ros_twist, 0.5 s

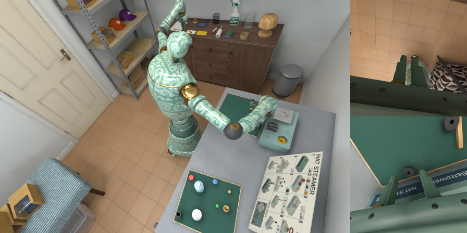R 437 -452 55, 0 0 -100, 85 53 0, 45. L 364 659 233, -1 0 -100, 62 -78 -1, 11. Base. Camera -110 -863 1072, 4 58 -81, 92 -34 -19

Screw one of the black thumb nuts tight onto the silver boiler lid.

right_twist: {linear: {x: 0.002, y: -0.001, z: -0.037}, angular: {x: 0.00, y: 0.00, z: -0.02}}
right_gripper: {position: 0.043}
left_twist: {linear: {x: 0.000, y: 0.000, z: 0.000}, angular: {x: 0.00, y: 0.00, z: 0.00}}
left_gripper: {position: 0.011}
cmd_vel: {linear: {x: 0.000, y: 0.000}, angular: {z: 0.000}}
